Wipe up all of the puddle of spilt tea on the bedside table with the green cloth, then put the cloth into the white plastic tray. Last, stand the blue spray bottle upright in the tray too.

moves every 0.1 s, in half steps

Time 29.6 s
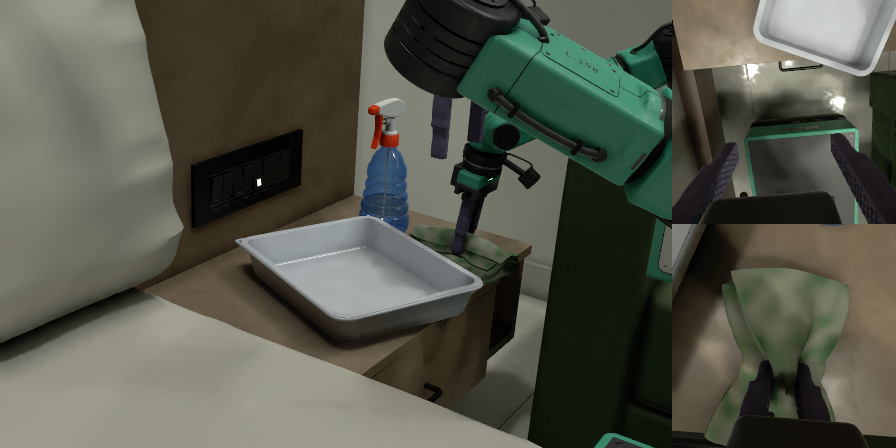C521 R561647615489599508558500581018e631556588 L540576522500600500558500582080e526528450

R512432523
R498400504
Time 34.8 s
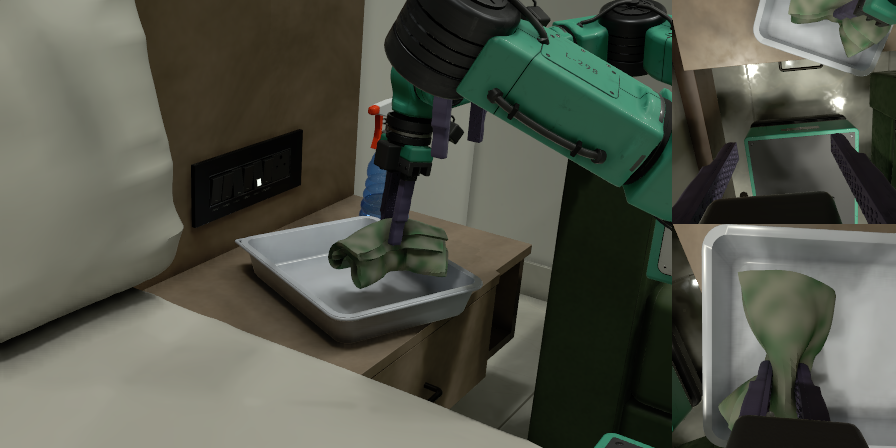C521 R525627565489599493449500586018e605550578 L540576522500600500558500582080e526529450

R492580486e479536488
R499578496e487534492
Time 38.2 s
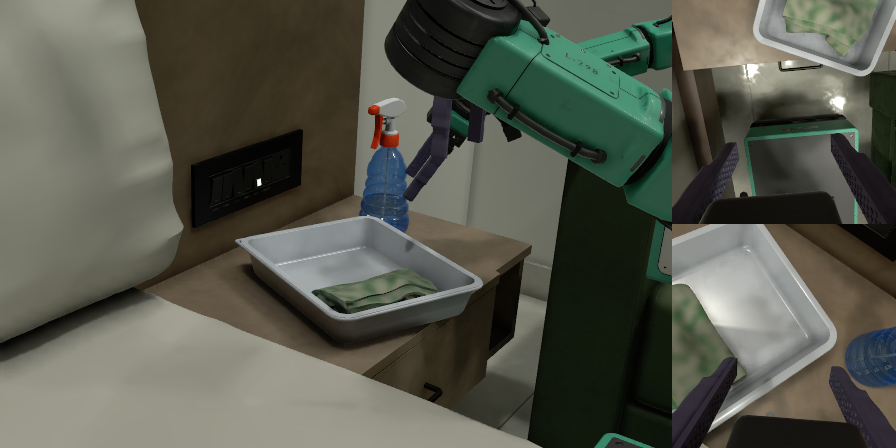C521 R535615604451586515514491599080e636550588 L540576522500600500558500582080e526529450

R522476583502532519500
R522476583502530519500
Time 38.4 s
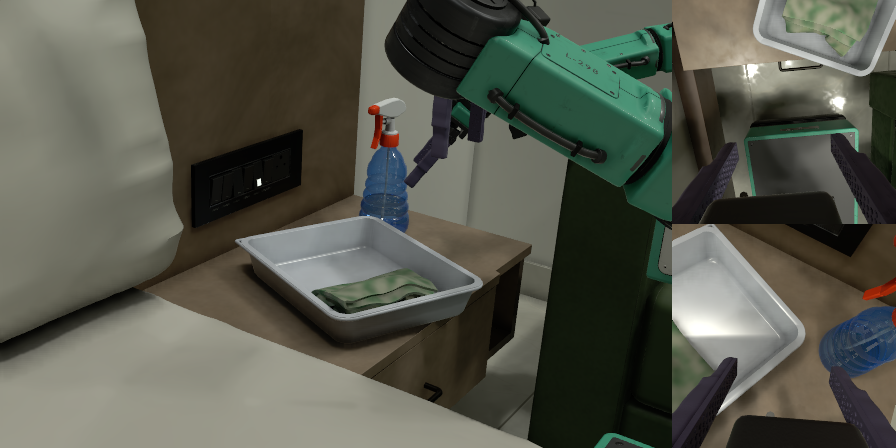C521 R537613613447582521526492596080e641551588 L540576522500600500558500582080e526529450

R522474583501530522500
R521476582501532522500
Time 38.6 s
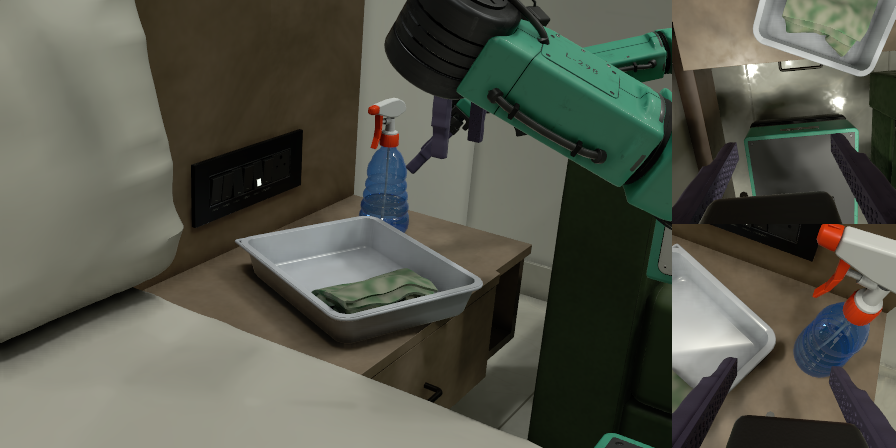C521 R540611622444578528537494593080e645552588 L540576522500600500558500582080e526529450

R517482577502532519500
R510488570502530519500
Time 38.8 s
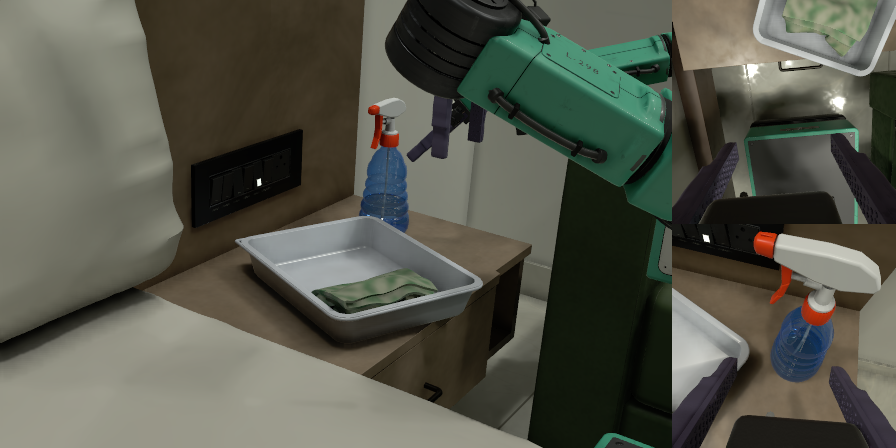C521 R541609630442574534548497588080e647553588 L540576522500600500558500582080e526529450

R499500548502524516500e496504501
R492506526501518512500
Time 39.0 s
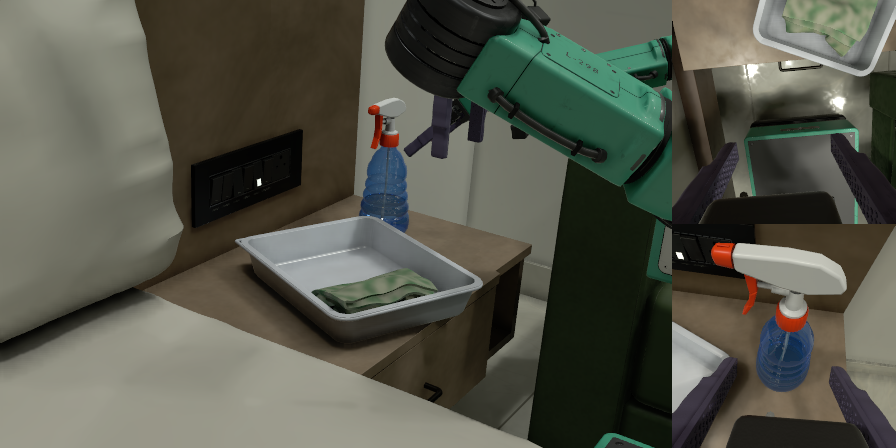C521 R541610635441571539555499583080e646554588 L540576523500600500558500582080e526529450

R492504509502510506500
R497502502
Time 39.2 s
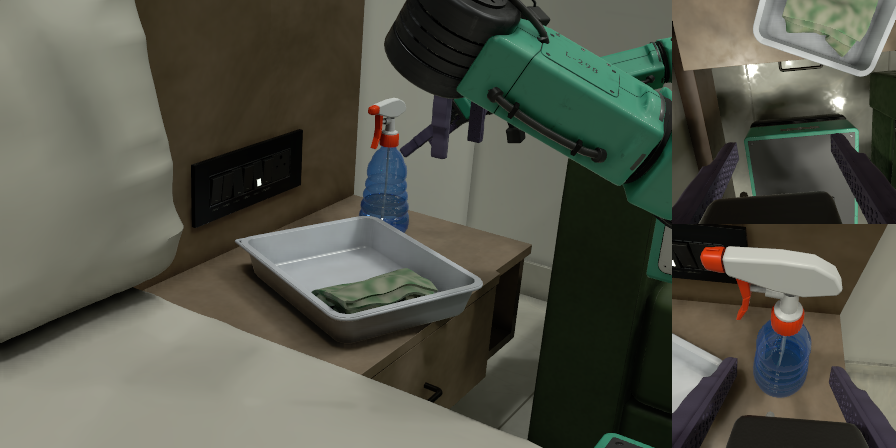C521 R540610636441570541558500582080e645554588 L540576522500600500558500582080e526528450

hold
hold
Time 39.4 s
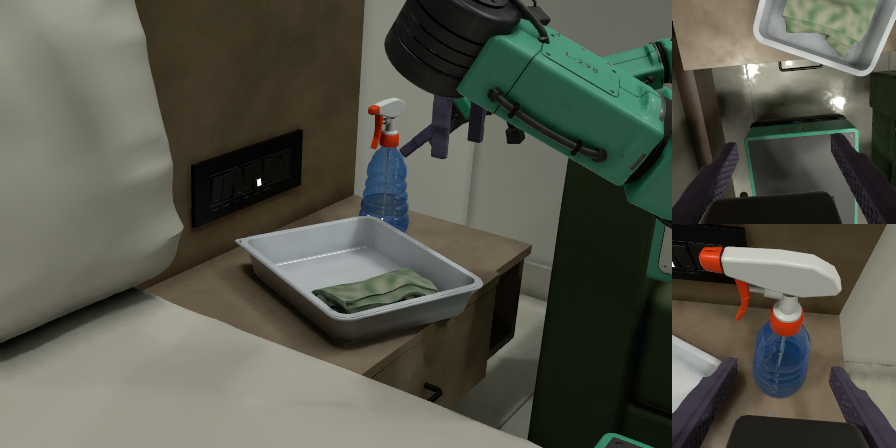C521 R540610636441569541558500582080e645555588 L540576522500600500558500582080e526528450

hold
hold
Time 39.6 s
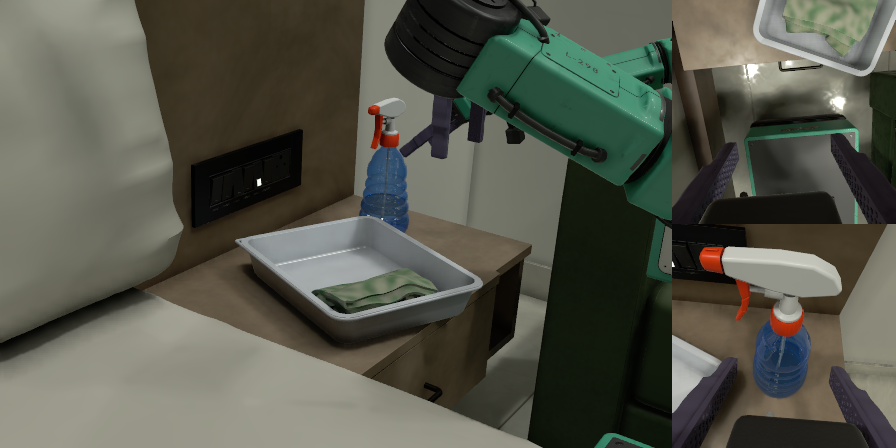C521 R540610636441569541558500582080e645555588 L540576522500600500558500582080e526528450

R500496497
hold
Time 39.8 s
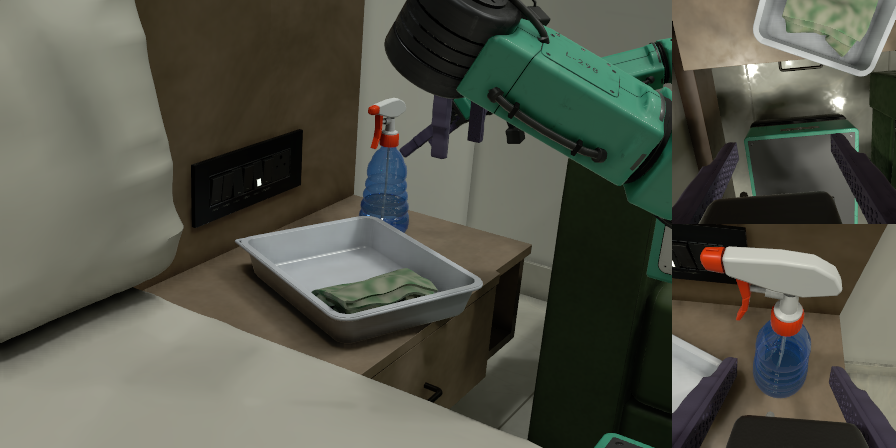C521 R540610636441569541558500582080e645555588 L540576522500600500558500582080e526528450

R500496497
hold
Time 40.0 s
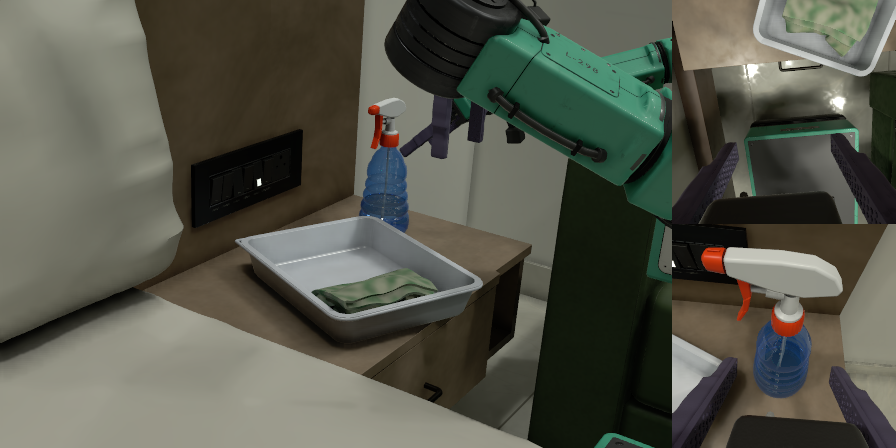C521 R540610636441569541558500582080e645554588 L540576522500600500558500582080e526528450

hold
R488514507
